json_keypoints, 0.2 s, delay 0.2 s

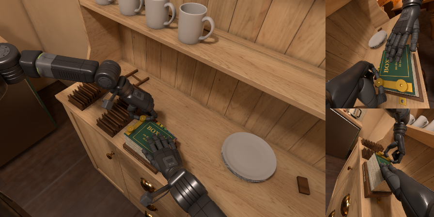R 392 -148 65, 18 21 -96, 60 75 27, 30, tips 56 104 74, 27 143 97, 4 153 102, -18 145 97, -40 123 85. L 498 -8 111, 0 1 -100, -44 90 1, 10, tips 18 -29 107, 18 -63 108, 7 -45 63, -10 -42 56, -22 -41 51. Base. Camera 120 -296 726, 57 31 -76, 51 -86 3
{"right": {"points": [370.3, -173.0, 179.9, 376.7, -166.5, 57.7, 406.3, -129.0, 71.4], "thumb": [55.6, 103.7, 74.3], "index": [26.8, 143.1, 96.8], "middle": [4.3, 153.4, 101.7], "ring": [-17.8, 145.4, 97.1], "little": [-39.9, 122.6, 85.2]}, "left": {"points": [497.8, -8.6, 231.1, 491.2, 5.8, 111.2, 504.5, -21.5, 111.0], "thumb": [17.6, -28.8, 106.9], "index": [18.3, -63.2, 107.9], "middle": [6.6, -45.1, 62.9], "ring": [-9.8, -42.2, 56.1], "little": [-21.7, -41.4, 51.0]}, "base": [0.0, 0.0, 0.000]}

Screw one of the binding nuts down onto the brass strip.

{"right": {"points": [373.8, -169.3, 170.4, 378.5, -162.9, 49.4, 399.9, -136.1, 56.7], "thumb": [55.6, 103.6, 74.4], "index": [26.8, 141.1, 99.8], "middle": [4.5, 129.6, 121.5], "ring": [-17.8, 145.5, 97.1], "little": [-39.8, 122.4, 85.6]}, "left": {"points": [498.4, -10.6, 230.6, 501.6, 0.0, 110.7, 496.7, -19.4, 110.5], "thumb": [18.4, -35.6, 103.8], "index": [19.7, -54.3, 103.9], "middle": [6.6, -44.4, 63.1], "ring": [-10.1, -42.1, 56.1], "little": [-20.9, -40.6, 51.8]}, "base": [0.0, -0.1, 0.000]}
